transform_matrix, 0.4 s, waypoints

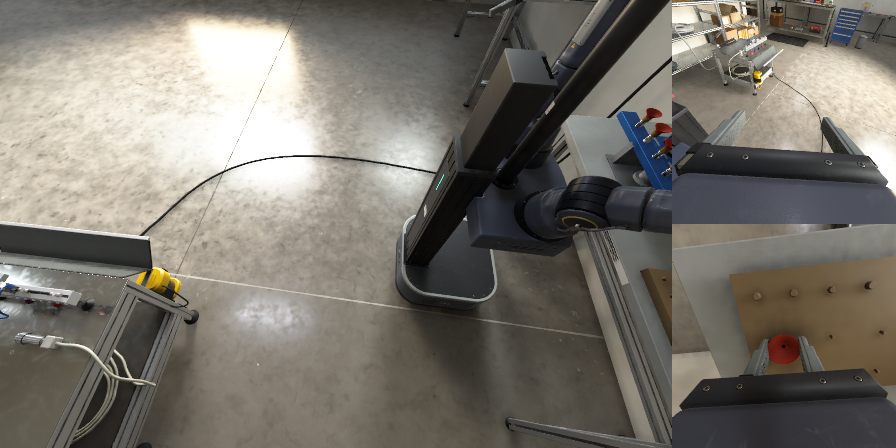R 412 -613 25, 0 0 -100, 1 100 0, 40. L -169 474 297, -86 -32 -41, -35 94 0, 110. Base. Camera -504 -668 735, -7 49 -87, 99 14 0
right matrix: -1.000 0.006 -0.001 0.412 0.006 1.000 0.001 -0.613 0.001 0.001 -1.000 0.025; gripper: 0.040
left matrix: -0.384 -0.347 -0.856 -0.169 -0.142 0.938 -0.317 0.474 0.912 0.000 -0.409 0.297; gripper: 0.110
base: 0.000 0.000 0.000

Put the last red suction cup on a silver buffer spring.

right matrix: -1.000 0.005 0.001 0.412 0.005 1.000 0.001 -0.613 -0.001 0.001 -1.000 0.031; gripper: 0.030
left matrix: -0.383 -0.348 -0.856 -0.169 -0.141 0.938 -0.318 0.475 0.913 -0.001 -0.409 0.297
